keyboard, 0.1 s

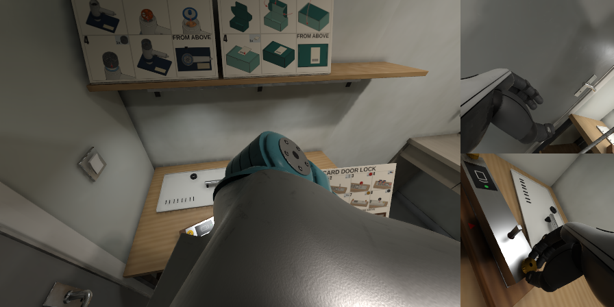R 87 645 386, 0 100 0, -81 0 59, 14, tips 12 33 123, 24 65 125, 6 59 124. L -158 605 -320, -10 18 98, 99 1 10, 38, tips 15 -20 124, 21 -74 125, 4 -74 125. Base. Head -76 40. Camera 1556, 0 65 76, 100 0 0

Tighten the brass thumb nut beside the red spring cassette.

R> x14 thumb -1 -3 1 index 0 1 1 middle 0 0 1
